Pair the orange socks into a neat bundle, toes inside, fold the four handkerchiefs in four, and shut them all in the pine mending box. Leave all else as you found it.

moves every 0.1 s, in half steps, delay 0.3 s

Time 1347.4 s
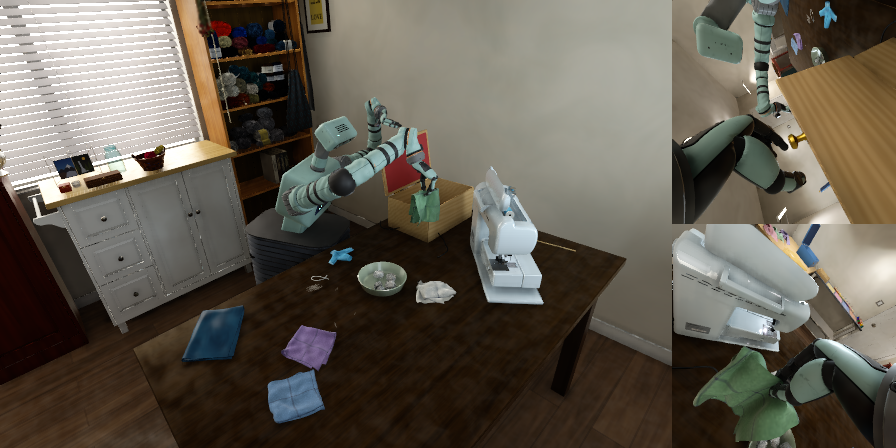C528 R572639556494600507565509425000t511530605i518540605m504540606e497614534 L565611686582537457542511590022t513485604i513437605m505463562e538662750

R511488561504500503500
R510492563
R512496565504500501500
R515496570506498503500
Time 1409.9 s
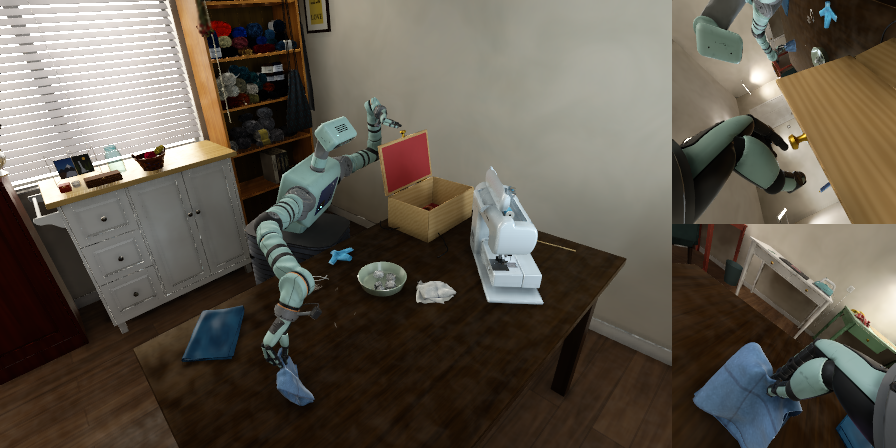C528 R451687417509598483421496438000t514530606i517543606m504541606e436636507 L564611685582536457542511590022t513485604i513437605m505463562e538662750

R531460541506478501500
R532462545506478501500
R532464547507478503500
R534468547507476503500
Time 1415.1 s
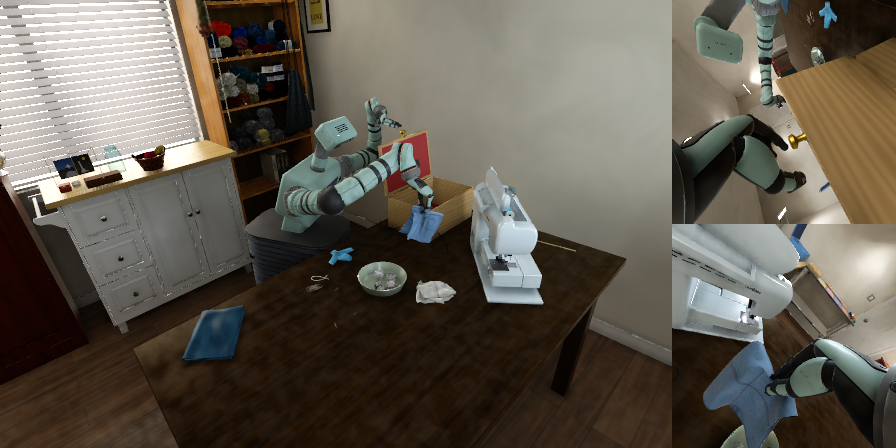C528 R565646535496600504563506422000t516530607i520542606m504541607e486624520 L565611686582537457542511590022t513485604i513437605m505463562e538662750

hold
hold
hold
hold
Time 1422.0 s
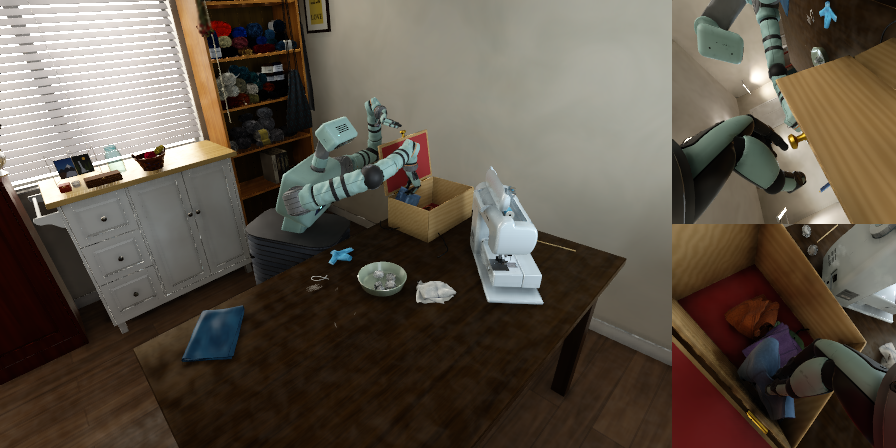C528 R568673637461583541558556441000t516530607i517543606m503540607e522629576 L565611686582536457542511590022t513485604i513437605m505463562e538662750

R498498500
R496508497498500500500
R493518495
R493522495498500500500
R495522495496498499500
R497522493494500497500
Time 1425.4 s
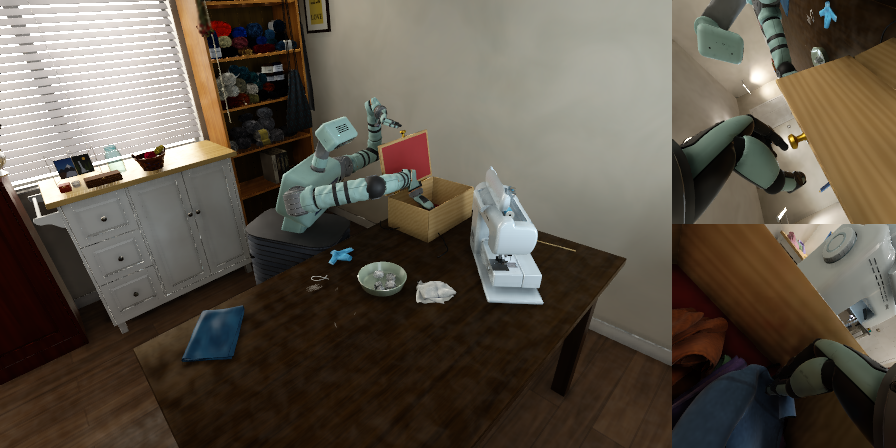C528 R586699614501600498565498424000t516530607i517543606m503540607e524639575 L565611686582536457542511590022t513485604i513437605m505463562e538662750

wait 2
R500502502
R504510503
R506512503
R503510505
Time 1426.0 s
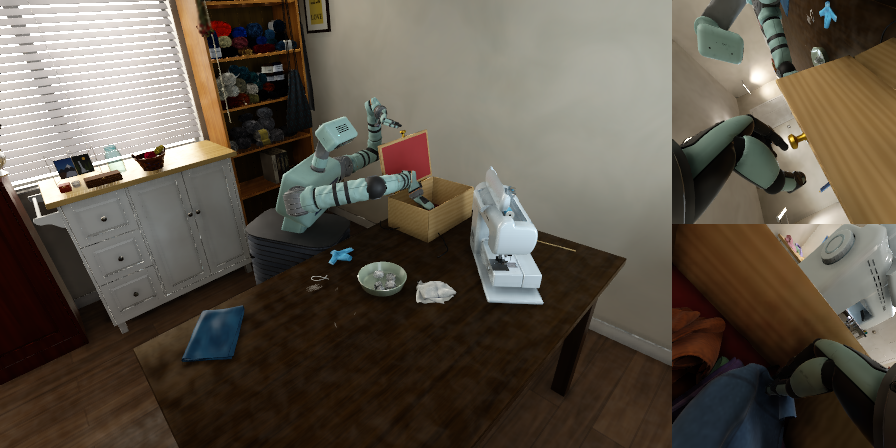C528 R587700613502600497565496424000t516530607i517543606m503540607e525639575 L565611686582536457542511590022t513485604i513437605m505463562e538662750

R502504502
hold
hold
hold
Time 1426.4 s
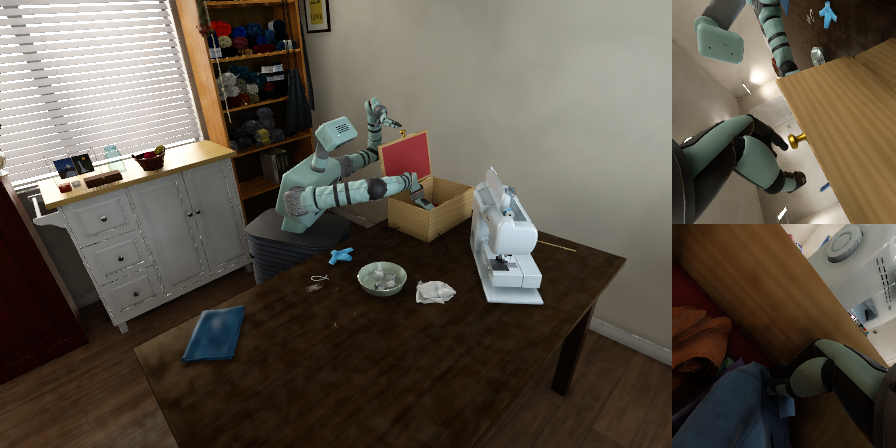C528 R588703614502600497565496424000t516530607i517543606m503540607e525642577 L565611686582537457542511590022t513485604i513437605m505463562e538662750

hold
Rt497516495i500492497m500496497
Rt497506498i500501500m500505499
Rt497494498i500512500m500515499
Rt497490498i500516500m500520501
Rt498488498i500516498m500514499
Rt499493499i500509499m500506499
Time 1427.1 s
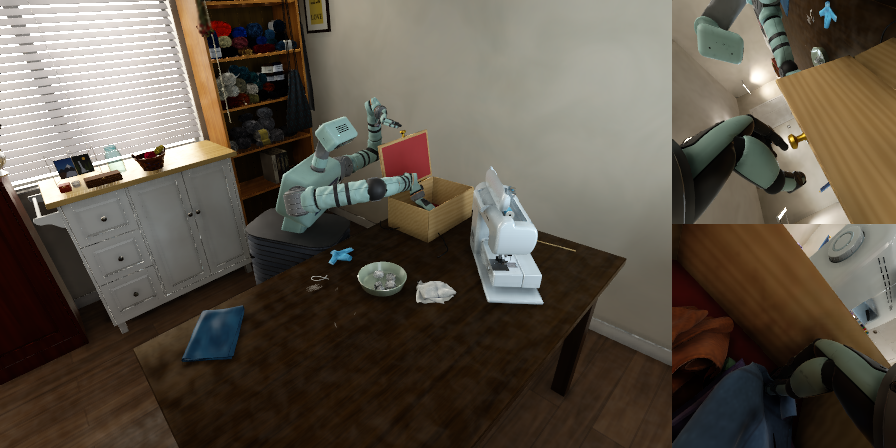C528 R589703615502600497565496424000t516530607i518543606m503541606e525642578 L565611686582536457542511590022t513485604i513437605m505463562e538662750

Ri500503500
hold
hold
R496496499
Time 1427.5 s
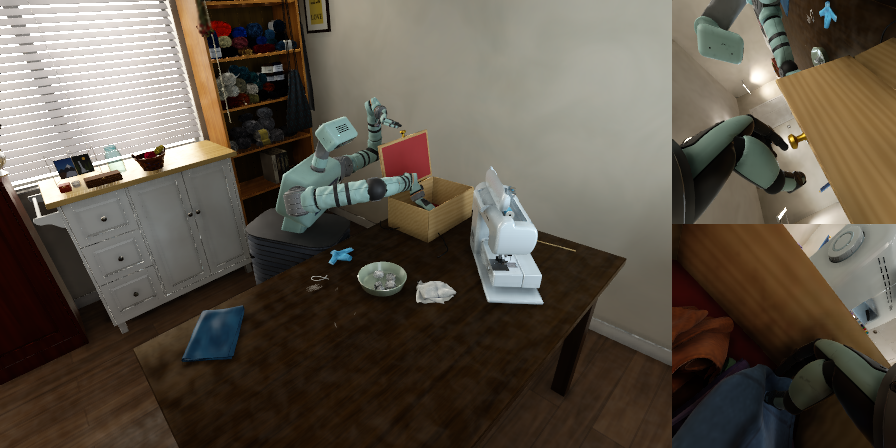C528 R589703615502600497565496424026t513520604i518559605m503559605e525642578 L565611686582536457542511590022t513485604i513437605m505463562e538662750

R496494501
R496492501
R496490501
R496486501
R496482499
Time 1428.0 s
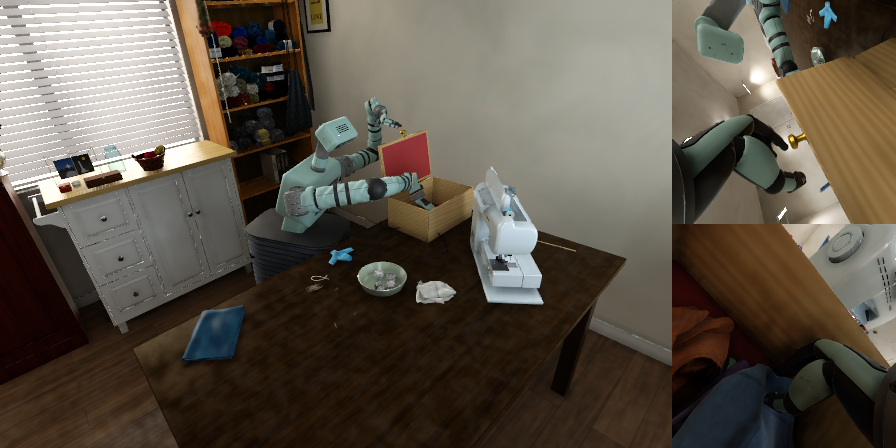C528 R588703615502600497565496424026t513520604i518559605m503559605e525642578 L565611686582536457542511590022t513485604i513437605m505463562e538662750

R494476499
R494470501502500500500
R495462503506500503500
R493456505509500508500
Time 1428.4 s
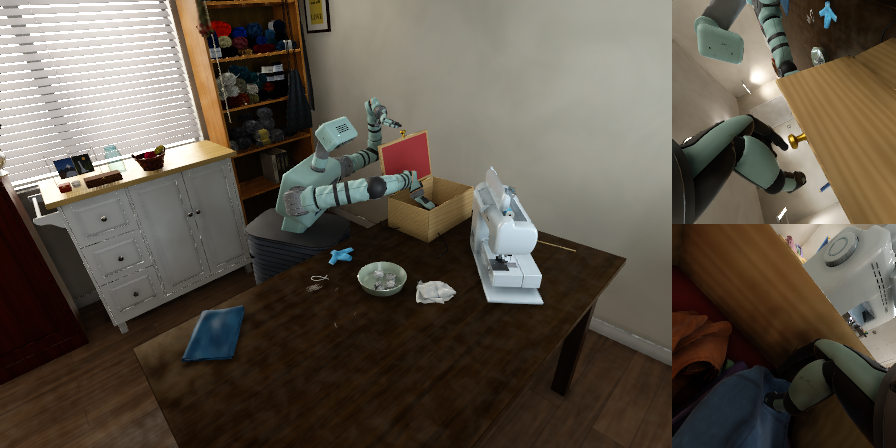C528 R588700615502600497565496424026t513520604i518559605m503559605e525640578 L565611686582536457542511590022t513485604i513437605m505463562e538662750

R491450506510500510500
R486446508514500513500
R478444510516498513500
R473442511517496516500
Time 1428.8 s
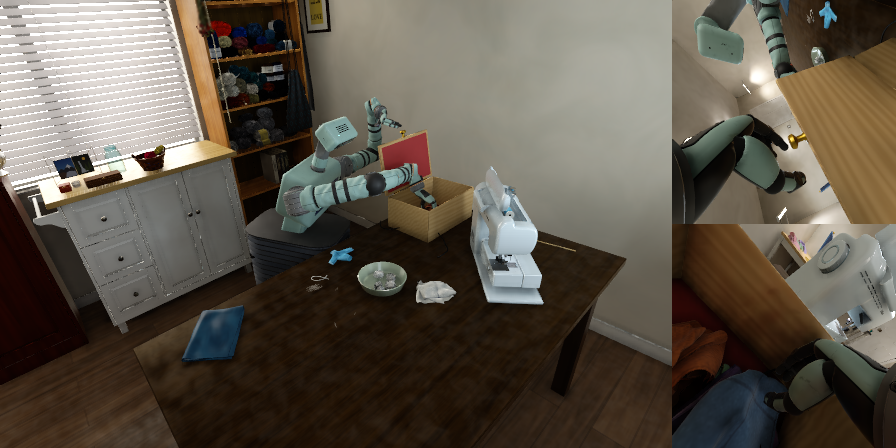C528 R587692616498600502565502424026t513520604i518559605m503559605e524636577 L565611686582536457543511590022t513485604i513437605m505463562e538662750

R470440508519496518500
R468442506519496518500
R467446502517496518500
R468452496515496515500
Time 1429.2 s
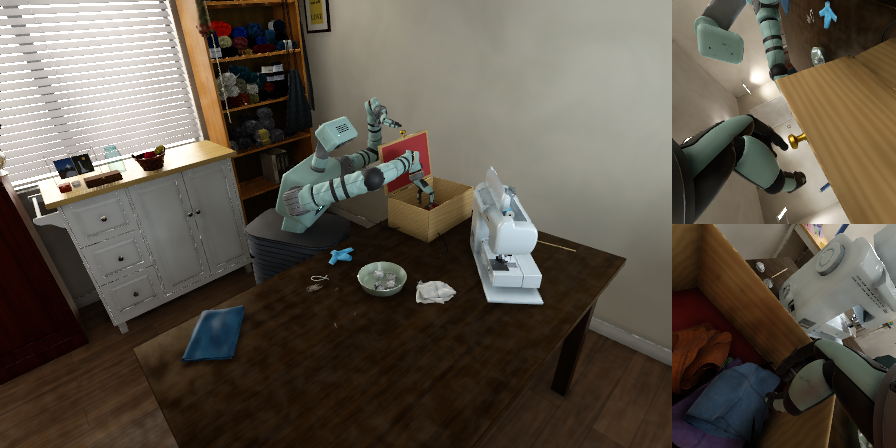C528 R582680619487598514566519427026t513520604i518559605m503559605e522630574 L565611686582536456543511590022t513485604i513437605m505463562e538662750

R472456488512498512500
R480468486509500508500
R489486492
hold
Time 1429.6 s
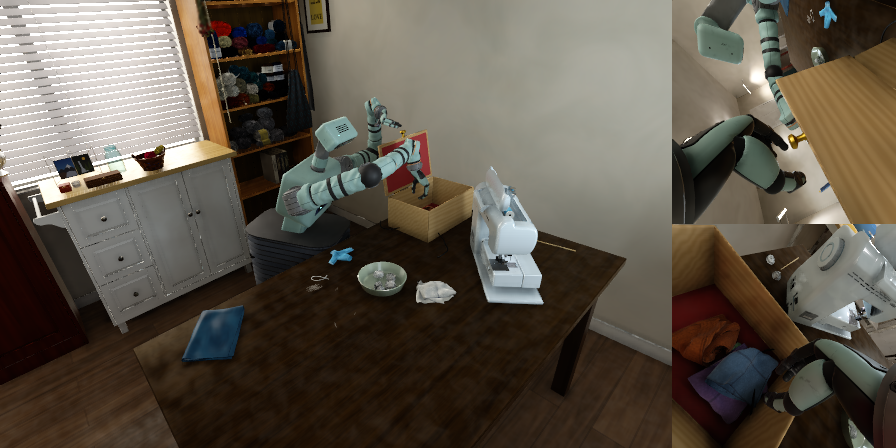C528 R575669620475593525564536432026t513520604i518559605m503559605e520624570 L565611686582536456543511590022t513485604i513437605m505463562e538662750

hold
R498496500
R500486488496496497500t500494500i500506500m500506500
R502470468493492493500t500492500i500508500m500508500
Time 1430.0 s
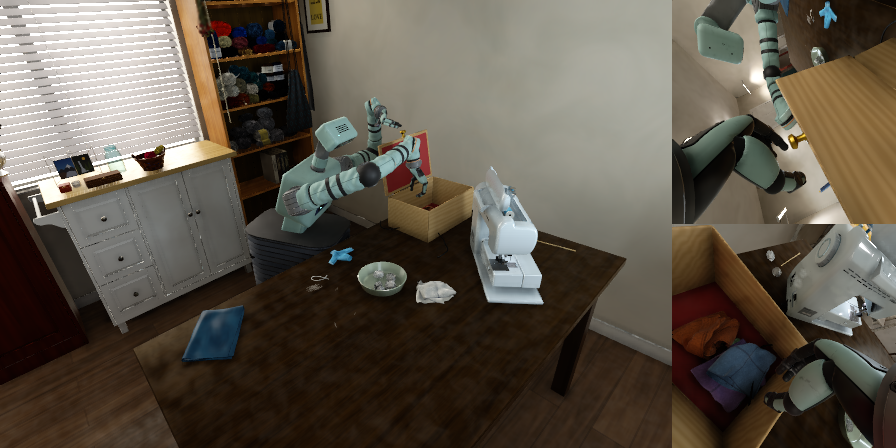C528 R574666619473592528564539433026t513520604i518559605m503559605e519622567 L565611686582536457543511590022t513485604i513437605m505463562e538662750

R505460452490488490500
R504460446488486488500
R501468441491486486500
R496482434492484488500
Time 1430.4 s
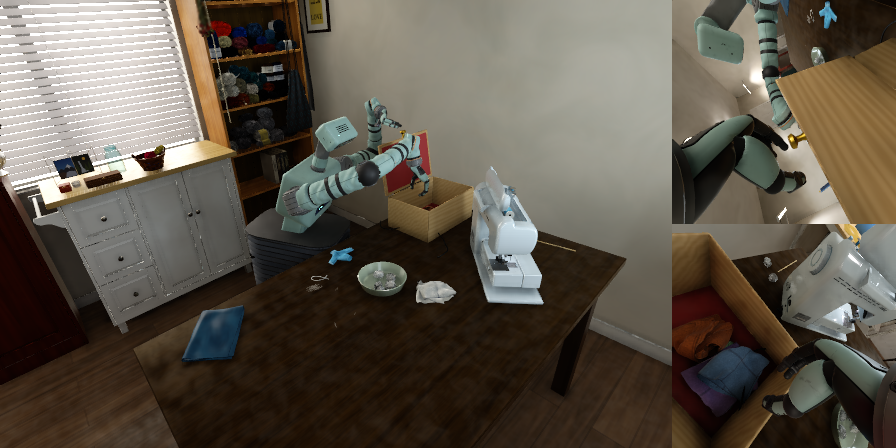C528 R575662614475594524568534435038t513514604i518565605m503565605e518621565 L565611686582536456543511590022t513485604i513437605m505463562e538662750

R491494429492480490500e484522434
R484498424494480491500e480530427 Le503502496
R477498418496478491500
R470496413496476491500
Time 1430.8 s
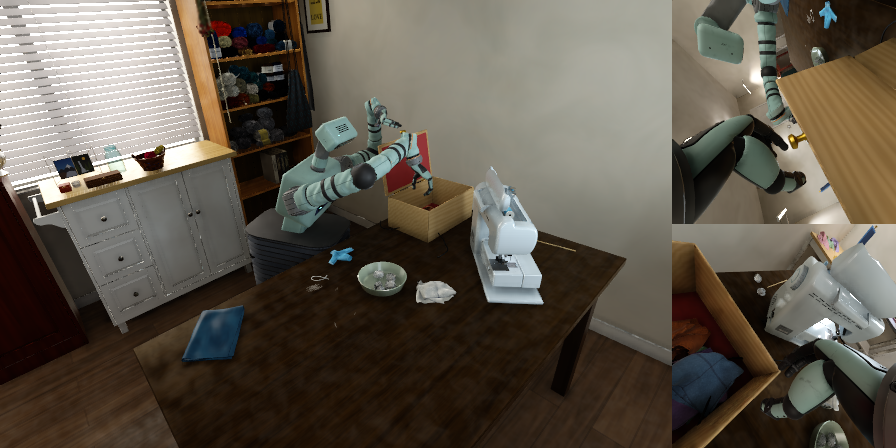C528 R575657600482597514578523442042t513512604i518567605m503567605e514619555 L565611686582536456543511590022t513485604i513437605m505463562e538662750

R465504408495476493500
R465504406495476493500
R468504404496476491500
R472504403496476491500
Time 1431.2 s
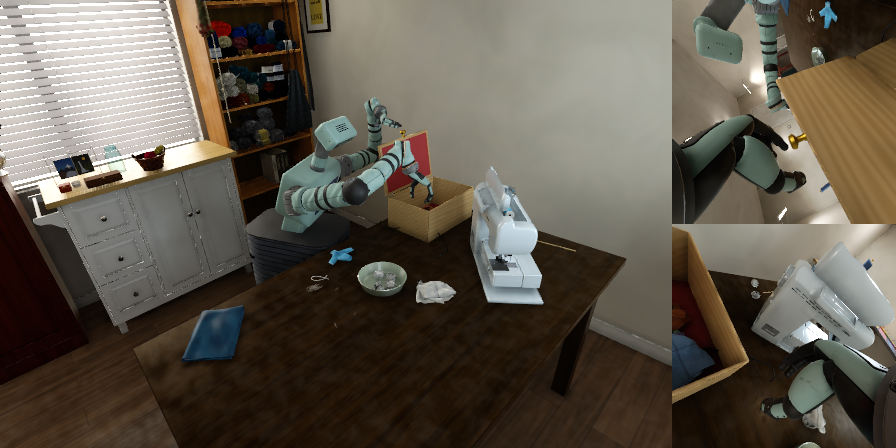C528 R570658581488599507589514456042t513512604i518567605m503567605e506625536 L564611686582536456543511590022t513485604i513437605m505463562e538662750

R476506404495474493500e440550443
R484510405497470495500
R492518403498470498500
R497522400498470498500
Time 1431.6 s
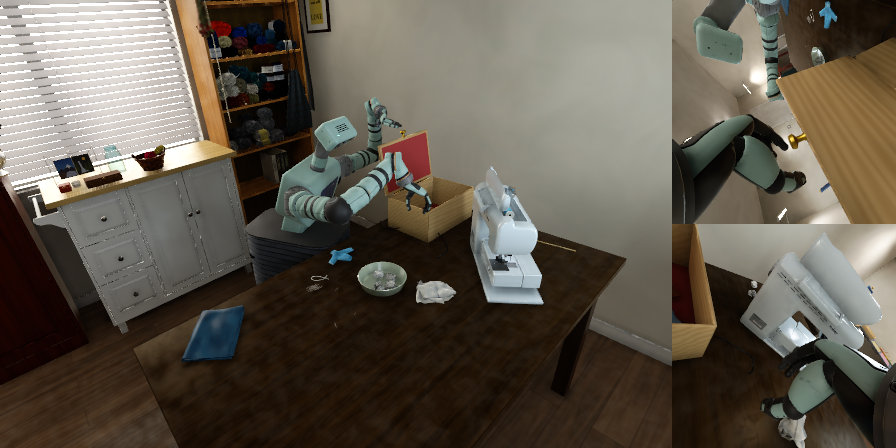C528 R564659560494600502596506473042t513512604i518567605m503567605e491634519 L565611686582536456543511590022t513485604i513437605m505463562e538662750

R499530402498470498500
R500536404498470498500
R502540407496470497500
R501542411496470497500
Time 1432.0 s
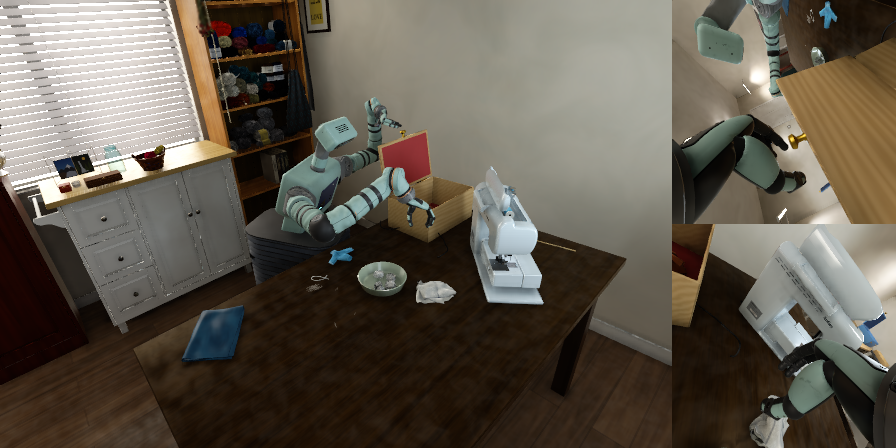C528 R562664538496600500600504496042t513512604i518567605m503567605e478644510 L565611686582536456543511590022t513485604i513437605m505463562e539662750

R498544418498472498500
R496544426498474498500
R492544435496474497500
R489544443496474497500
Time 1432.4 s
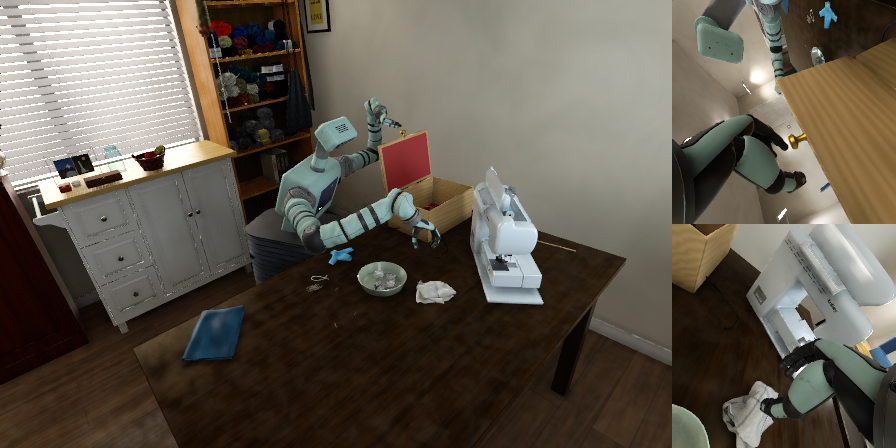C528 R563674517498600498598502519042t513512604i518567605m503567605e472652508 L565611686582536456543511590022t513485604i513437605m505463562e539662750

R485544450496476497500
R484546458496480497500
R484550464498484500500
R484550468498484500500
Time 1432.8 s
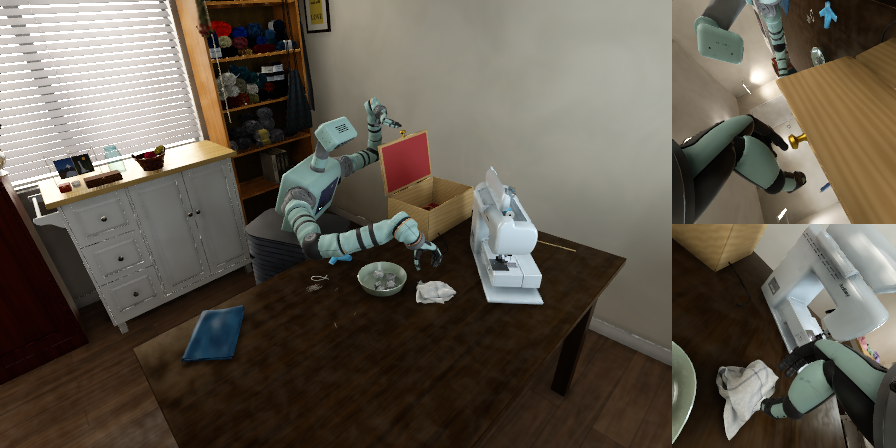C528 R561684503501600497592500538042t513512604i518567605m503567605e471658507 L564611686582536457543511590022t513485604i513437605m505463562e539662750

R486536477498488500500
R492514490
R496500499498500500500
hold
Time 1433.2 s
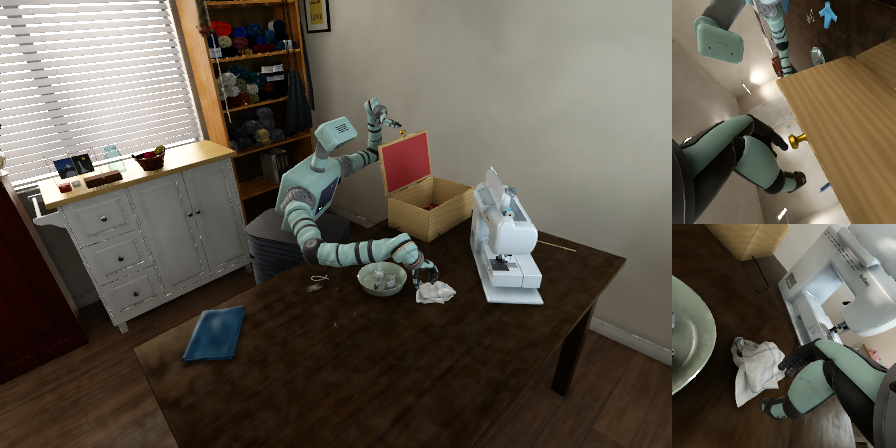C528 R558696495502600496586500550042t513512604i518567605m503567605e471664508 L565611686582537457543511590022t513485604i513437605m505463562e538662750

hold
hold
hold
R499496504
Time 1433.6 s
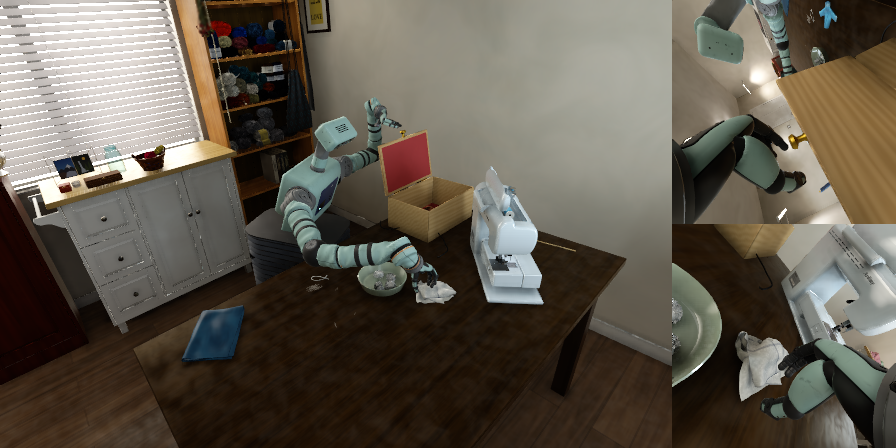C528 R557697494502600495586500551042t513512604i518567605m503567605e471665508 L564611686582536457542511590022t513485604i513437605m505463562e538662750

hold
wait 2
R499508506500498500500t500498500i500502500m500502500
R500520510500496500500
R500526508500496500500m500502500
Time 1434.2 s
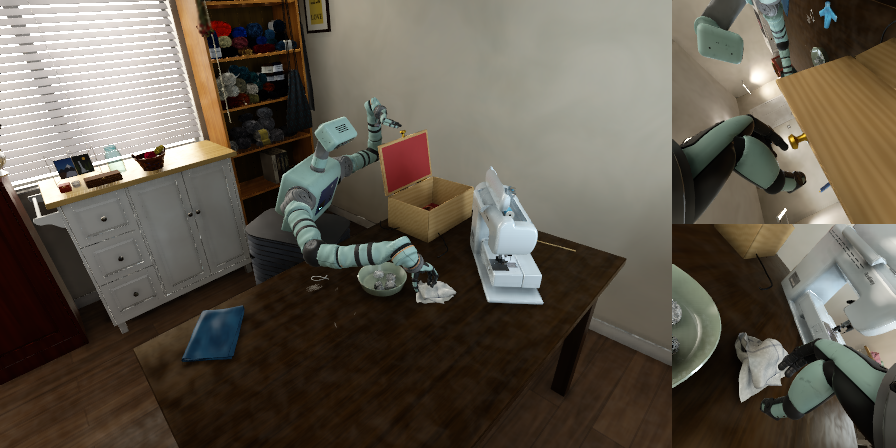C528 R558697495502600495586500551042t513512604i518567605m503567605e471665508 L564611686582536457542511590022t513485604i513437605m505463562e538662750

R500528508500496500500
R499530506
R498530502
R498528502
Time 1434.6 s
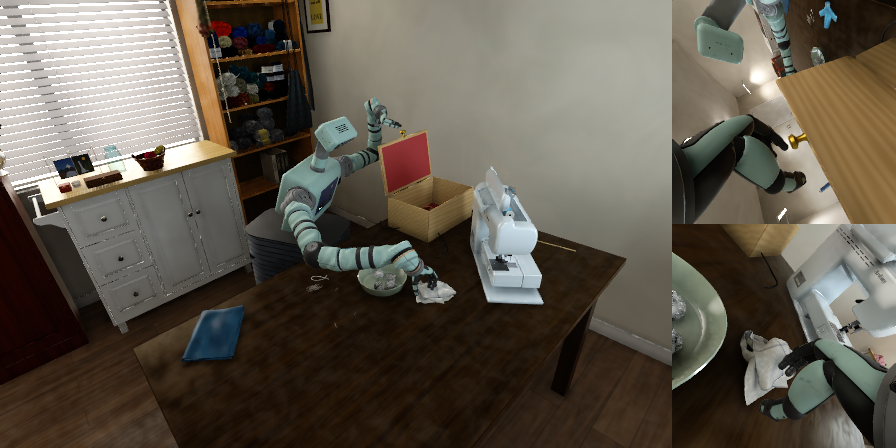C528 R558702496502600495585500553046t513510604i518569605m503569605e471667508 L565611686582537457542511590022t513485604i513437605m505463562e538662750

R498524502
R498512502
hold
hold
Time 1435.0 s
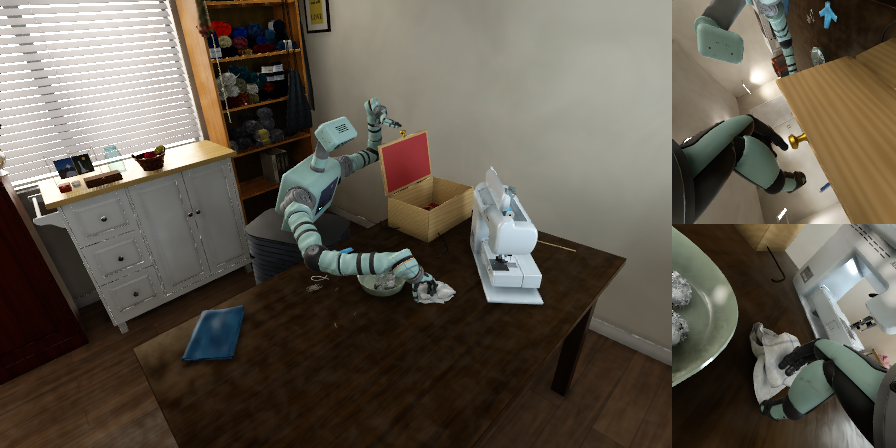C528 R558709497502600495584501554046t513510604i518569605m503569605e471671509 L564611686582536457543511590022t513485604i513437605m505463562e538662750

hold
R498498500
R498500500i500501500
R498502502
R498502502
R498502500500498500500
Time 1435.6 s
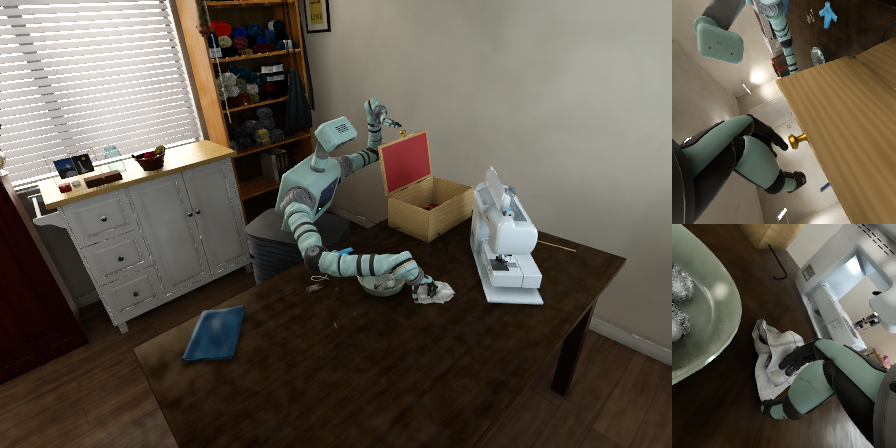C528 R558710497502600495584501554046t513510604i518569605m503569605e471672509 L564611686582536457542511590022t513485604i513437605m505463562e538662750

Ri500501500
R498504500500500500500
Rm501501500
hold
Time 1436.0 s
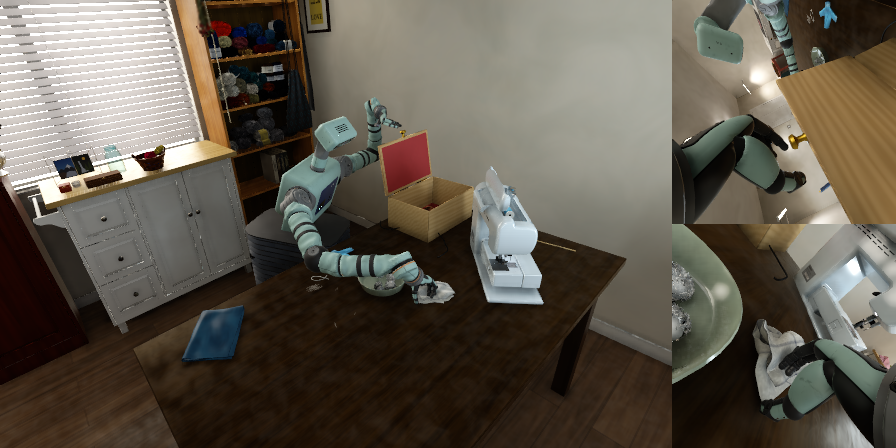C528 R558710497503600496584500554046t513510604i518569605m503569605e471672509 L564611686582536457542511590022t513485604i513437605m505463562e539662750

hold
Rt500506500i500495500m500496500
hold
Ri500495500m500495500
R496504499t500504500i500495500m500496500
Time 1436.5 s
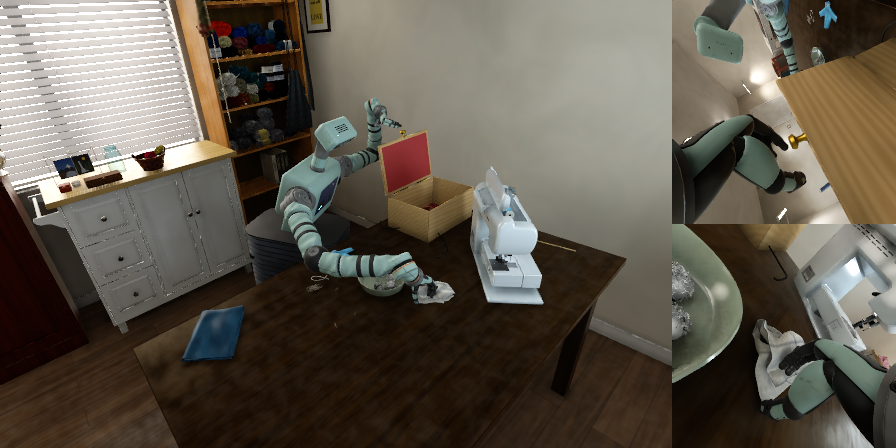C528 R558711497503600496584499554046t513510604i518569605m504569605e471672510 L564611686582536457542511590022t513485604i513437605m505463562e539662750

Rt500503500i500495500m500496500
Rt500503500i500495500m500496500
Rt500503500i500495500m500496500
Rt500503500i500495500m500496500
